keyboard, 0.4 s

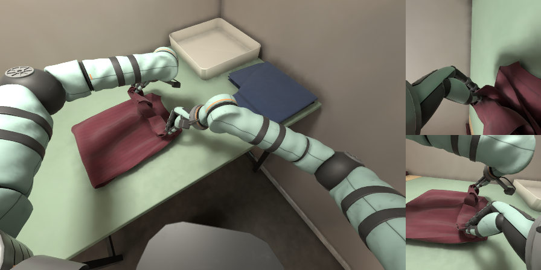R -117 413 278, -61 75 -25, -37 0 93, 0, tips 11 34 105, 18 41 105, 3 42 105. L -261 414 466, -62 75 -23, 43 8 -90, 0, tips 11 -29 105, 18 -41 105, 4 -42 107. Base. Camera 477, -3 85 53, 100 3 0

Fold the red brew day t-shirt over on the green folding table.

R> d1 f1 k4 j10 L> f1 w1 k4 q1 j9
